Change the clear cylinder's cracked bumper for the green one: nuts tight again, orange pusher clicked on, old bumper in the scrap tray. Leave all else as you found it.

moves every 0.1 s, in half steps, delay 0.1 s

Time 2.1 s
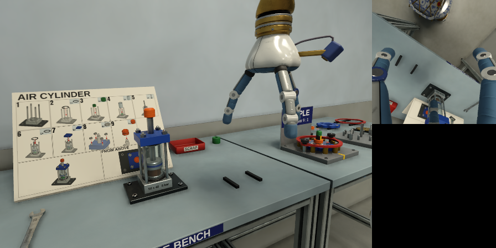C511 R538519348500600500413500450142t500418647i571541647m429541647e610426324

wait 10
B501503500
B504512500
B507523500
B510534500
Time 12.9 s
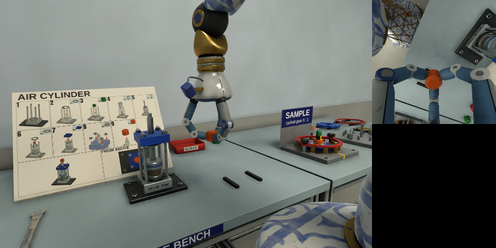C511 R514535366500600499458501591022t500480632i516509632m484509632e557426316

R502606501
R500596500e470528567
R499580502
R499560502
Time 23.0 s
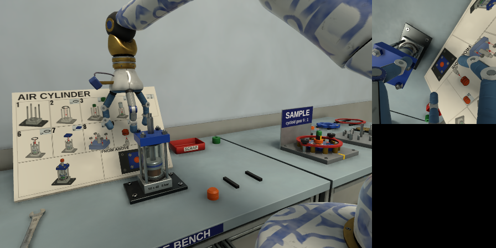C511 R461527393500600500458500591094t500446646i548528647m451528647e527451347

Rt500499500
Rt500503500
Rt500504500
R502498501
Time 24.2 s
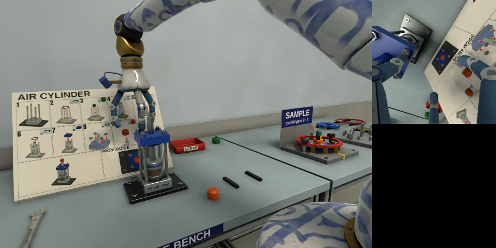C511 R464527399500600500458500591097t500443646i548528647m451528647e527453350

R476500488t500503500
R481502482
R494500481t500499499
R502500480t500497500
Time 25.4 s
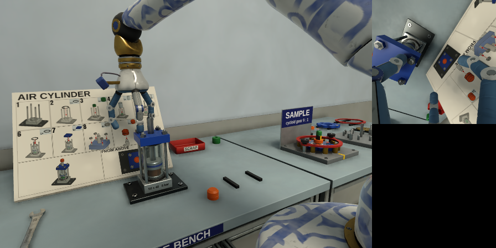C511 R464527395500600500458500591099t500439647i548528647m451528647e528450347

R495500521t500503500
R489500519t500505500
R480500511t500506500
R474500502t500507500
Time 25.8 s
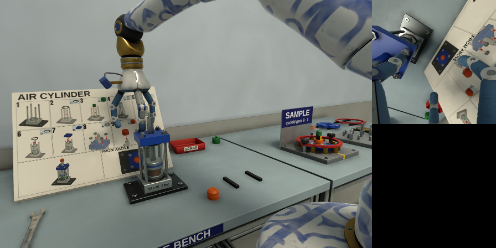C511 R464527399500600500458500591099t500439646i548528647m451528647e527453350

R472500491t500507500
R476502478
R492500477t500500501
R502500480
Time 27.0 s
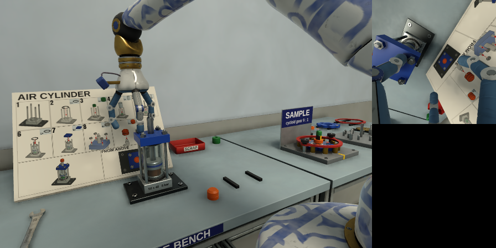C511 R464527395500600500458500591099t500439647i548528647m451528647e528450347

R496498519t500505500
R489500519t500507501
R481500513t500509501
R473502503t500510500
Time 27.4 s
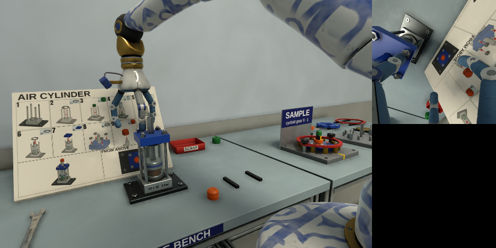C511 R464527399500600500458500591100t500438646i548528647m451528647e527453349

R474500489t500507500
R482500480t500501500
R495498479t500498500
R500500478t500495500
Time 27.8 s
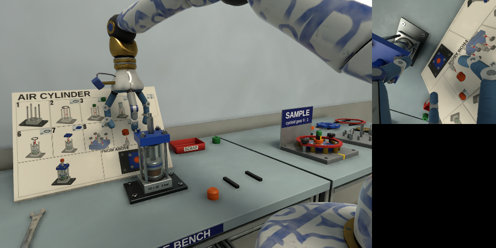C511 R459527398500600500458500591092t500449647i548528647m451528647e524455349

R508500479t500492500
R515500481t500489500e519482497
R524500487t500488500
R528500495t500490500
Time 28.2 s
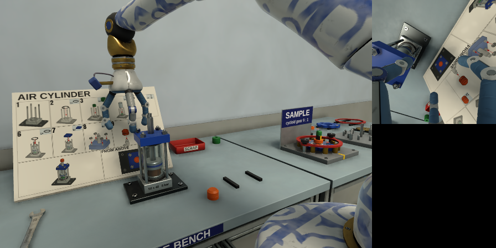C511 R460527394500600500458500591093t500448647i548528647m451528647e526452348

R519498497
Rt500501500
Rt500504500
hold
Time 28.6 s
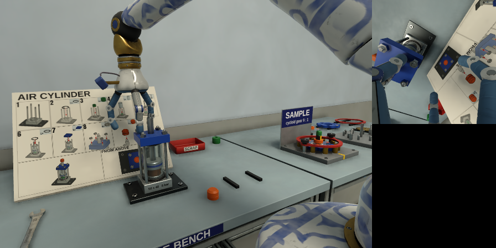C511 R464527393500600500458500591099t500439647i548528647m451528647e529449347

R500500503t500503500
R503500510
R505500518
R505500521
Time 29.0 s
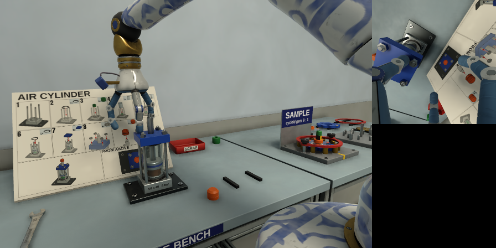C511 R464527394500600500458500591096t500443647i548528647m451528647e529450348

R502500521t500502500
R495500521t500504500
R488500521t500505500
R479500512t500506500
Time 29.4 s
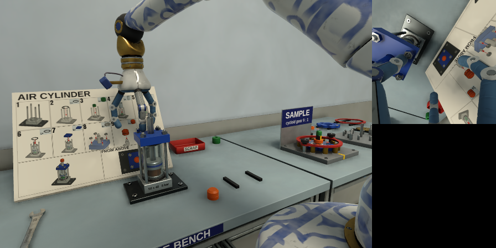C511 R464527398500600500458500591098t500440646i548528647m451528647e528452349

R474500502t500505500
R476498488
R484500481t500500501
R492500480t500498500
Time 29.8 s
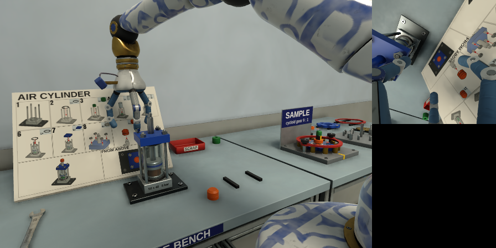C511 R460527399500600500458500591094t500447646i548528647m451528647e525455351

R500500478t500495500
R509500480t500493500
R517500483t500490500
R523500492t500489500
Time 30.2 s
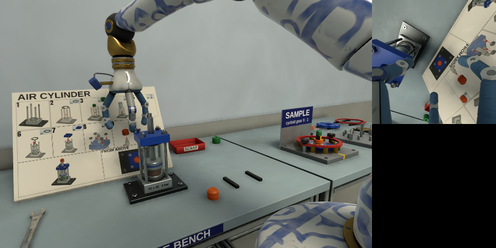C511 R459527394500600500458500591092t500450647i548528647m451528647e526452348

R524498500t500490500
R520498509t500495500
R515500513
R509500516t500501500
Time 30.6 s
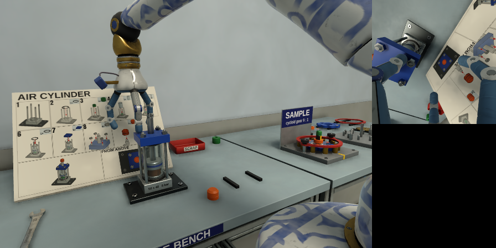C511 R463527394500600500458500591099t500439647i548528647m451528647e528450347

R505498518t500504500
R496500519t500505500
R489500519t500507500
R479500512t500506500
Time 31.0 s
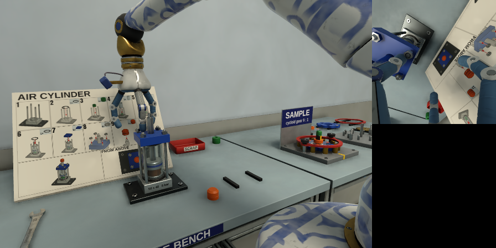C511 R464527398500600500458500591098t500440647i548528647m451528647e528452349

R474500502t500505500
R475500490t500503500
R482500480
R493498478t500499500
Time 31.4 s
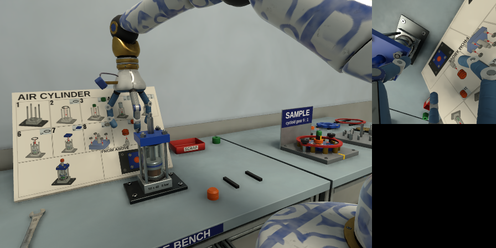C511 R460527399500600500458500591094t500447647i548528647m451528647e525455350

R500498478t500496500
R509500480
R516500484t500490500
R523500492t500490500
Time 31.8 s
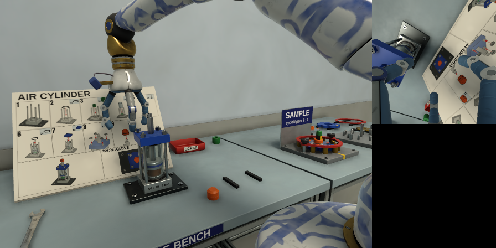C511 R459527395500600500458500591091t500451646i548528647m451528647e525453348

R524500500t500489500
R523498509t500494500
R515500513t500498500
R509500516t500503500
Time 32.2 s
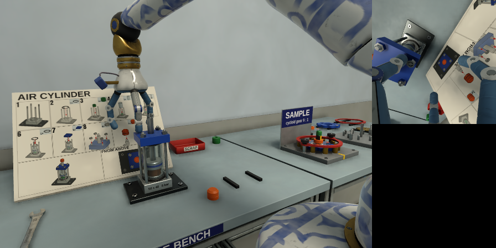C511 R463527394500600500458500591099t500440646i548528647m451528647e528450347

R502500518t500505500
R495500521
R489500519t500505500
R480500511
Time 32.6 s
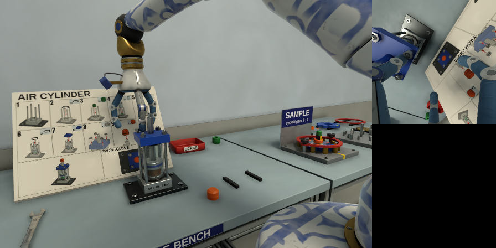C511 R464527399500600500458500591097t500442646i548528647m451528647e527453350

R476500500t500502500
R478498490
R485500482t500499500
R495500479
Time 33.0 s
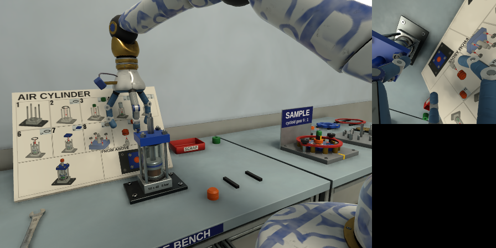C511 R460527398500600500458500591094t500447646i548528647m451528647e524455350

R500500478t500496501
R511498481t500494501
R518498485t500494500
R523500492t500496500
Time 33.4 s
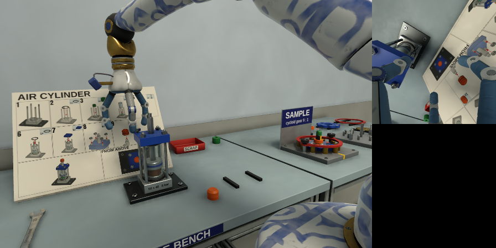C511 R459527395500600500458500591094t500446647i548528647m451528647e525453348

R525500496
R517500497
Rt500502500
hold
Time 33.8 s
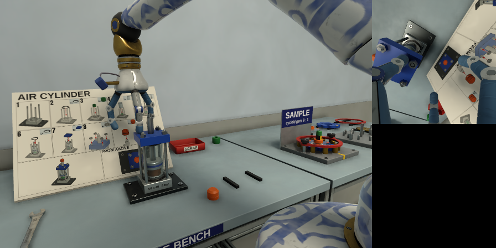C511 R464527393500600500458500591097t500442647i548528647m451528647e529449346

hold
hold
R500490500
R500484497
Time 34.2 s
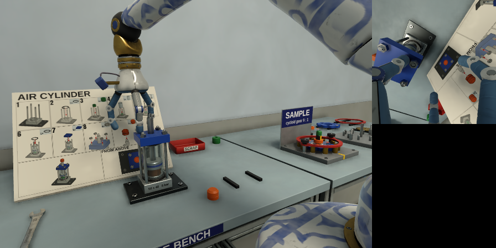C511 R464527393500600500458500591096t500443647i548528647m451528647e529449347

R506482485
R513486470
R522490452
R526496442
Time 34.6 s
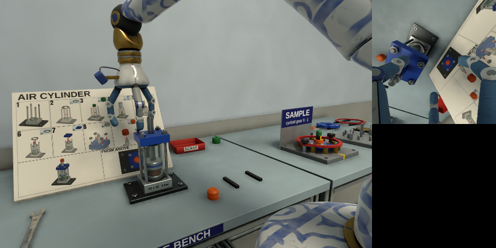C511 R465524389500600500458500591096t500443647i548528647m451528647e530446344

R523504453
R514510473
R503514495
R498516506
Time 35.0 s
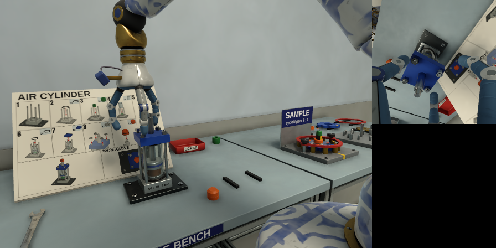C511 R469525381500600501458499591096t500443647i548528647m451528647e535440338

R502512511
R508504513
R507500517t500502500
R502500521
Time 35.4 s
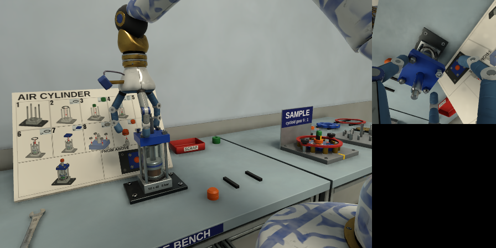C511 R470527383500600500458500591097t500442647i548528647m451528647e535441339

R495500521t500503500
R489502519t500504500
R480502511
R476500503t500502500
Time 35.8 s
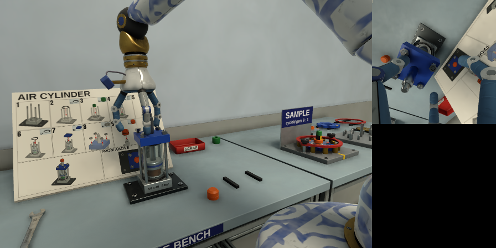C511 R469527387500600500458500591096t500444647i548528647m451528647e534443342

R475500490
R484500481
R495500479t500499500
R502500477t500497500
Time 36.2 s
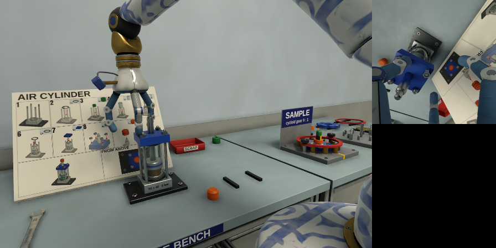C511 R465527385500600500458500591093t500448647i548528647m451528647e531445342

R508500479t500494500
R514500483t500490500
R522502493t500489500
R523502502t500492500e519492501
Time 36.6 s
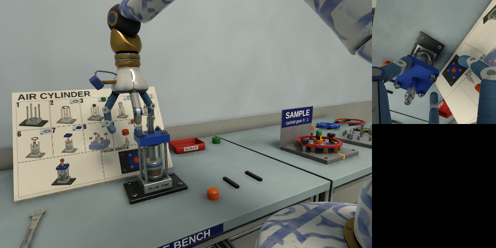C511 R466527381500600500458500591094t500446646i548528647m451528647e532443340

R520502507t500496500
R516500511t500501500
R507498515t500503500
R502498518t500504500
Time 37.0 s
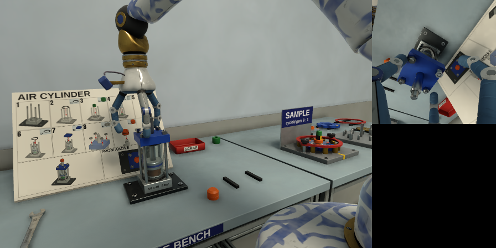C511 R470527383500600500458500591098t500440646i548528647m451528647e535441340

R495500521t500504500
R489502519t500504500
R481500513t500505501
R476502503t500505501
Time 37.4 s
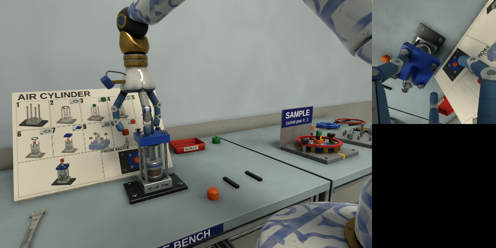C511 R469527387501600500457500590098t500441646i548528647m451528647e533444343

R474502489
R480502479
R493498478t500499500
R502498480
